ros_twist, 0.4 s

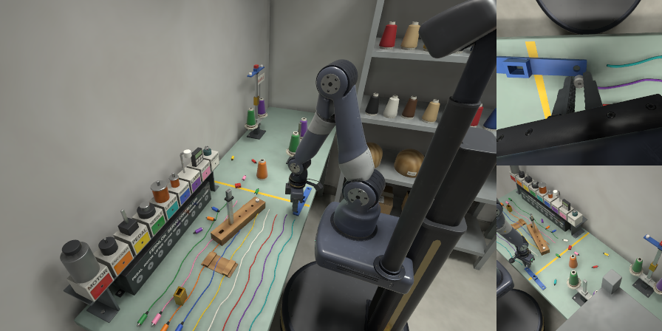R 292 -51 38, 0 0 -100, -27 96 0, 15. Base. Camera 125 785 830, 34 -75 -57, -92 -40 -2

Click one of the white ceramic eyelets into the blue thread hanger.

twist: {linear: {x: -0.026, y: -0.010, z: -0.016}, angular: {x: 0.00, y: 0.00, z: 0.00}}
gripper: {position: 0.000}
cmd_vel: {linear: {x: 0.000, y: 0.000}, angular: {z: 0.000}}
